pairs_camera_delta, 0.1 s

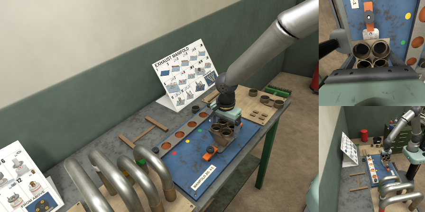R 271 98 814, 16 80 58, -67 -35 66, 94. Base. Camera 675, -16 -80 -58

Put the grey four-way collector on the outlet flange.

position x=+0 y=+1 z=+1 grip=+15 | base forward=+0 left=+0 turn_left=+0.0
